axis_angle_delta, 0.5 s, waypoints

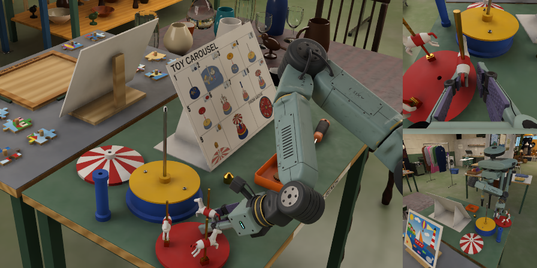R 556 308 35, 78 12 -61, 15 -99 0, 28. Base. Camera -20 1034 835, 55 -65 -52, -74 -67 4

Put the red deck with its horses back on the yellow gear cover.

position: 2.6 -2.1 19.6; rotation: 0.88 -0.13 -0.45 0.2; gripper: 2.1
base: 0.0 0.0 0.0
